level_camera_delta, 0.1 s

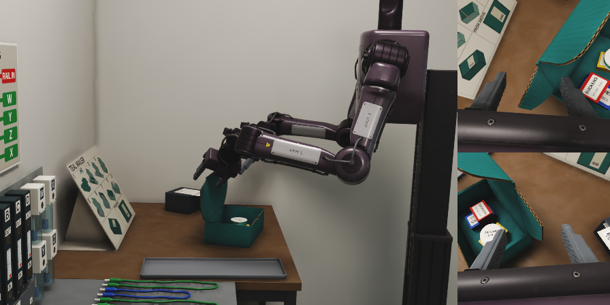R 28 393 2040, -57 62 -54, -68 1 73, 70. L -56 373 1746, -46 68 57, 89 36 29, 70. Base. Camera 589, 0 16 99, 100 -3 0

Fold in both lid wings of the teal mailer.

R500500500 L484511478515503475500 B500500500
